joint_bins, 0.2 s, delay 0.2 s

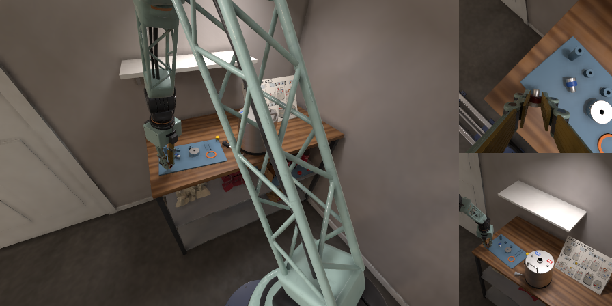R joints -14 31 117 11 23 150, 723 204 75, 15 12 -98, 56 -83 -1, 25. Torso joints 20. Camera 57 176 658, 69 -31 -66, -41 -91 0

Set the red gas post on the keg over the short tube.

144 118 135 176 129 67 23 128
